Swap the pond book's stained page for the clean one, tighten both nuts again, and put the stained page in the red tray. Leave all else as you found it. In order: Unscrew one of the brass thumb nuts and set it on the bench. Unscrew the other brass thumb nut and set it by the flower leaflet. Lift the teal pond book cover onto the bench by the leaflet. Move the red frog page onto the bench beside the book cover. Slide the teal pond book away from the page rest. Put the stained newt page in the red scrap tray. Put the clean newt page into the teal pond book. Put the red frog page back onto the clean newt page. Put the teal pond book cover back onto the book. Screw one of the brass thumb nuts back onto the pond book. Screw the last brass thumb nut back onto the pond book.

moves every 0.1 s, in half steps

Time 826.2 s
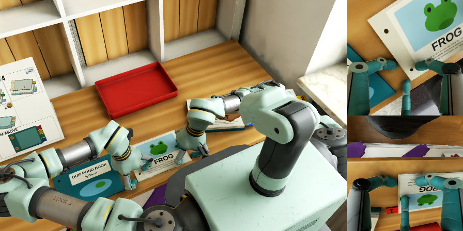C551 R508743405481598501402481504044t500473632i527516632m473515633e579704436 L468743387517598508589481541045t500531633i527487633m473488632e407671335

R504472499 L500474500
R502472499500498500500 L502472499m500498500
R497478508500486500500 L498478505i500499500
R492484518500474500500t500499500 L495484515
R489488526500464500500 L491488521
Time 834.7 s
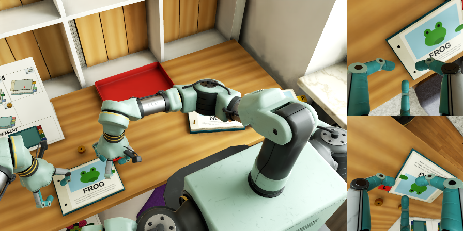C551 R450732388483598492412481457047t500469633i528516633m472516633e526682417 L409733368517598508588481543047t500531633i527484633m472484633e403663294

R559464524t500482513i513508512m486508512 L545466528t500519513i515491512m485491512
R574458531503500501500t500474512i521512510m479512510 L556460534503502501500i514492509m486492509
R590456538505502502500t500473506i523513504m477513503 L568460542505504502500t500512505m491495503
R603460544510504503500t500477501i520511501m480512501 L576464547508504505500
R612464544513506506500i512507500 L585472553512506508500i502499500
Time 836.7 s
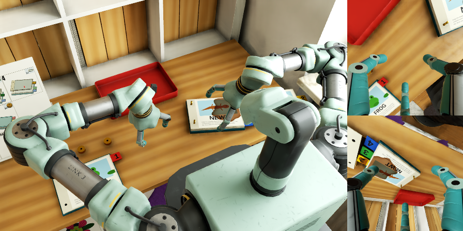C551 R543711430474594521406481470124t500430646i561535647m439535647e620669442 L481718417507596528598488518088t500552646i545474647m455474646e418655358

R616504549489508494500 L592504559492508495500
R614506550488508492500 L589506558490508495500
R615508552486506492500 L587508558487508494500
R614508550486506491500 L588508560487508494500
R616508549486506491500 L588508560486508492500
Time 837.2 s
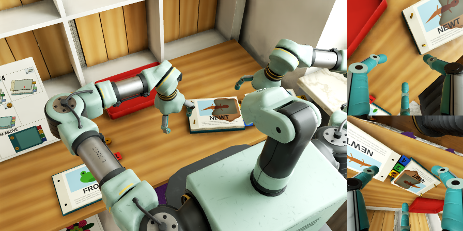C551 R569713441481597512404484476124t500430646i561535647m439535647e647668427 L501720430512598518598486514088t500552646i545474647m455474646e435657377

R613508548486508491500 L589508558486508492500
R614508550486508492500 L586508556486508492500
R611508549486508492500 L584508555487508494500
R609508548488506492500 L579506553487506494500
R600506542488506492500 L572506547490506495500
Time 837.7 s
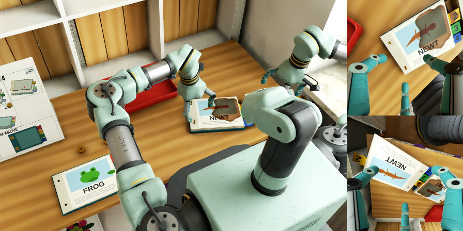C551 R592715451486599503402487483124t500430646i561535647m439535647e661665414 L518723441517598507598483510088t500552646i545474647m455474646e456659390

R580504533491506493500 L557504536492504497500
R556502523493504494500 L541504527495504498500
R530500512 L522500513
hold
hold
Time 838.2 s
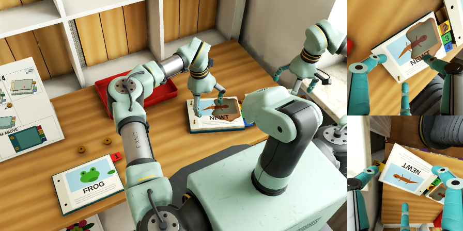C551 R604716456489599499402489485124t500430646i561535647m439535647e663665411 L527724447519598502598481508088t500552646i545474647m455474646e468660394

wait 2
L499498498
hold
R497496497
R494496496
hold
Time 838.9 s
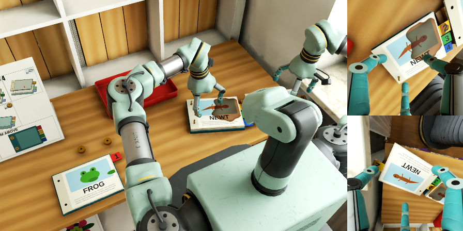C551 R603716456490599499402490486124t500430646i561535647m439535647e663665411 L527724447519598502598481508088t500552646i545474647m455474646e468660394

hold
hold
L499512498499500498500
L500528500
L502538499
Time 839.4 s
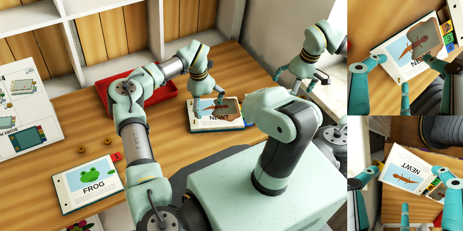C551 R603716456490599499402490486124t500430646i561535647m439535647e663665411 L527727448519598501598481509088t500552646i545474647m455474646e468662394

L501534497
L499530496
L494524496
L488514496
L481506495
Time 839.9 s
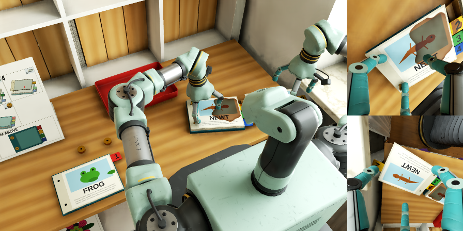C551 R603716456490599499402490486124t500430646i561535647m439535647e663665411 L526733447519598501598481509088t500552646i545474647m455474646e468666394

L474500489500498500500
L469498482500496500500
L463498476500494500500
L457498472500492500500i499498500m500498500
L446498465500492500500
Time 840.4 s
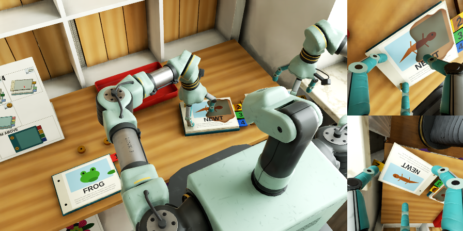C551 R603716456490599499402490486124t500430646i561535647m439535647e663665411 L519733444519598502597481512088t500552646i546475646m455475646e460666392

R499500498 L437496460500490500500i498498500
R501514497 L432496458500490500500i498497500e430510465
R504532499 L432496458500488500500e435510465
R506548498 L432498458500490500500m500498500e435510461
R508556499 L432500458498490501500e440502461
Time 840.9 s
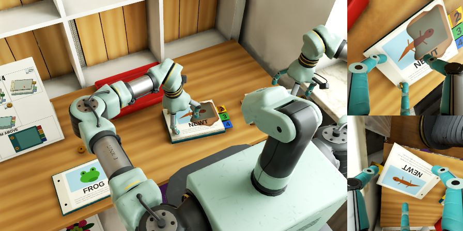C551 R604723456490599499402490485124t500430646i561535647m439535647e663665411 L505733435519598504596481519088t500552646i545474646m455474646e445667384

R506550500 L432498458498490501500e441500459
R504542499 L432498458498490501500e442500456
R501534497500500500500 L432498458500490500500m500500501e444496455
R499528496 L435498459499490498500m500501500e445496453
R497524497 L445498463499490498500i501501500e457498461
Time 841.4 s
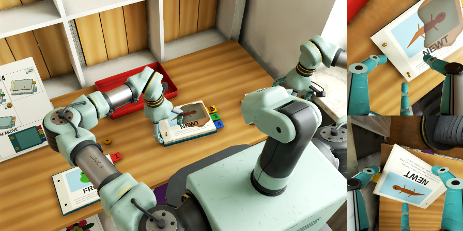C551 R605732456490599498402490486124t500430646i561535647m439535647e663667410 L490733427519598505594481527088t500552646i544473646m455473647e432667374

R492516497e491504510 L454496471500492500500e464502467
R484508498500500500500 L463496478500494500500
R477502496 L467498481500496500500
R468498495500498504500 L469500480500496500500
R463496497498496507500 L473500480500496500500
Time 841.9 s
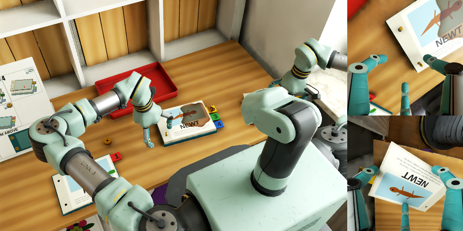C551 R601734456489599498402489485125t500429646i561535647m439535647e662668412 L483733422519598506593481530088t500552646i545474646m455474647e425667367

R459496499498496511500t500500501 L482498486
R459496499498496511500
R459498499 L504496499
R461496498500496504500 L514492503
R463496497 L514476503
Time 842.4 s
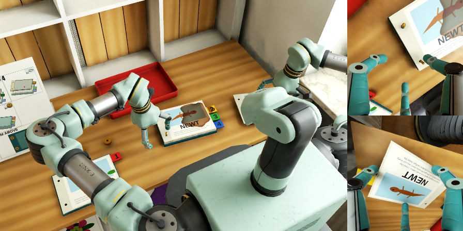C551 R592734456483598497403483483125t500429647i561535647m439535647e659670416 L481733421518598506593481532088t500552646i545474646m455474647e424667366

R462496496501496502500 L507462502
R464496497501496502500 L501452497
R466498496 L499456496
R477498496501498502500 L499468496
Rt500501500
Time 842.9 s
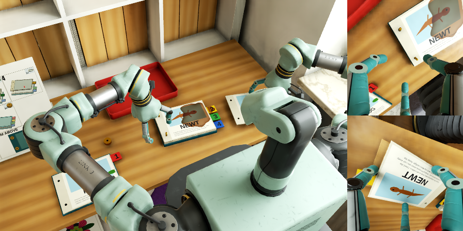C551 R585734456482598496404481480125t500429647i561535647m439535647e655671420 L482725422518598506593481532088t500552646i545474646m455474647e424662366

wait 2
Rt500501500
hold
Rt500502500
L497498497
hold
R499496498
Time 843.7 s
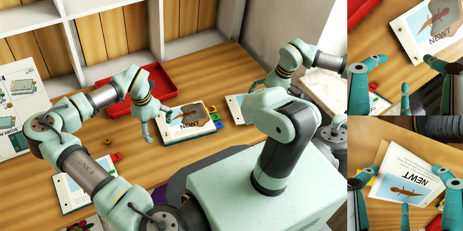C551 R585734456482598496404481480125t500430647i561535647m439535647e655671420 L482725422518598506593481532088t500552646i545474646m455474647e424661366

hold
hold
R492496497
R483496494
R476496492
R476496492
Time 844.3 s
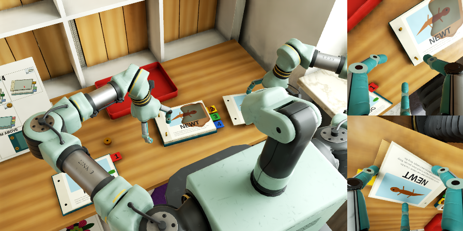C551 R582734455482598496404481480125t500430647i561535647m439535647e654672421 L482725422518598506593481532088t500552646i545474646m455474647e424661366

R476498492
R477498492
R484498493
hold
R504496499
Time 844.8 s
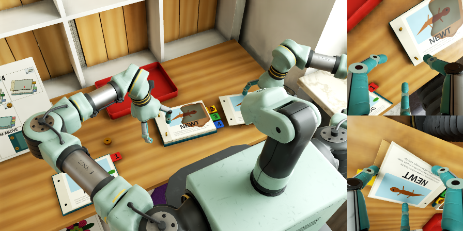C551 R579734455482598496404481480125t500430647i561535647m439535647e651673423 L482725422518598506593481532088t500552646i545474646m455474647e424661366

R511492500
R511482500
R506468500t500499500
R501454497
R499448498
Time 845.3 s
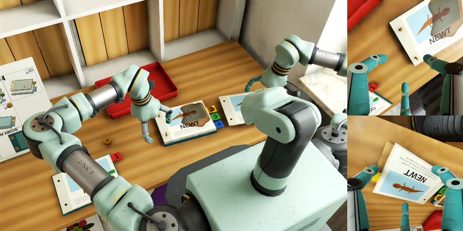C551 R580729455481598496404481480125t500430647i561535647m439535647e653671422 L482725422518598506593481532088t500552646i545474646m455474647e424661366

R499450498
R499460498
R499474496
hold
hold
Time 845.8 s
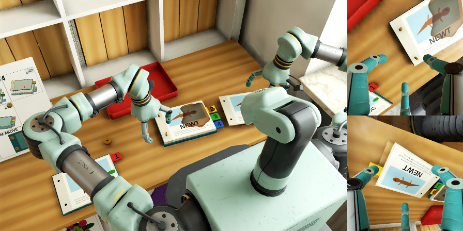C551 R580722455481598496404481480125t500430647i561535647m439535647e652669422 L482725422518598506593481532088t500552646i545474646m455474647e424661366

R499498498
hold
R497498497t500504500i497498500m504498500 Lt500496500i496502500m504502500
R484496493t500512500i490494500m510494500 L500498500t500488495i490506495m510506495
R469496491500498500500i490494500m510494500 L502498506t500488495i490506495m510506495
R454496488500496500500t500509500i490494500m510494500 L504500509t500489492i489506491m510506492
R447496486t500504500i490494500m510494500 L504500509t500491491i495503494m508505492
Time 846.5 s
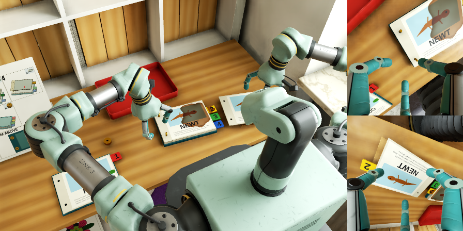C551 R575722454482598496404481479099t500442647i550529647m450529647e650669425 L482725423518598506593481532059t500538640i532481639m467481640e425661367

R445496485500496500500t500503500i490494500m510494500 L505500509t500495495i496503494m504503494
R445496485t500505500i490494500m510494500 L504500509i496502494m503502494
R445496485500496500500t500507500i490494495m510494495 L504500509i496502496m502501497
R445496485500496500500t500509500i490494492m510494492 L504500509t500500499m502501498
R445496485t500509500i489494487m511494487e451502530 L504498509t500499497
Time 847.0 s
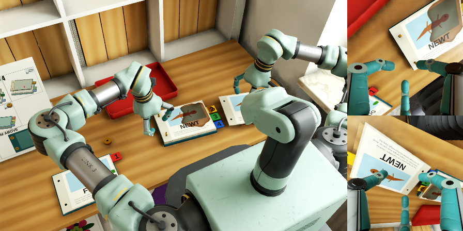C551 R563722451482598495405481476068t500451647i533519641m466519641e641671431 L483725426518598506593481532049t500534635i527484633m472484633e426662369

R445496485500496500500t500511494i496498494m504498494e453500529 L505498509t500497497
R445496485t500512490i496498494m504498494 L504498509t500497500i497502498m504502498
R445498485501496502500t500511488i497499497m503498497 L505502509t500492499i489507494m512507494
R446494487501496502500t500511495i495497497m505497497 L504498509t500499500i500501500m501500500
R445494485t500513498i485491491m515491491 L504498509t500501499i503498502m497498502
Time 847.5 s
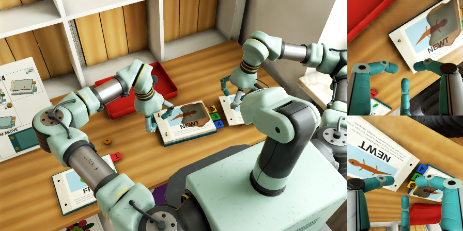C551 R551722448481598495405481474045t500469636i526515633m474515633e632672436 L484726428518598506593481532037t500529633i522487631m478487631e428662371

R445496485500496500500t500498502i500499500m500500499 L504500509500502500500
R445496485500496500500t500498496i503502501m497502501 L504502509i503498501m496498501
R445496485 L504502509
R445496485500496500500 L503504507
R445498485 L501506504
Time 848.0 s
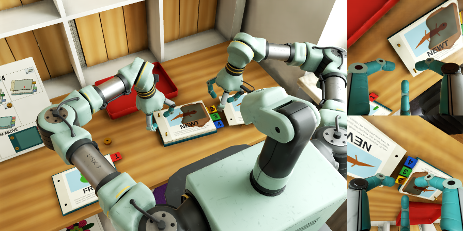C551 R539722446482598494406481471045t500469632i526515632m474515632e620673441 L485727431518598506593481531046t500531633i527485633m473484633e430662372

R447498484500496500500 L501508502
R447504486500496500500 L502508499
R452510487 L502506499
R466522490 L501506497
R482528492 L499506498
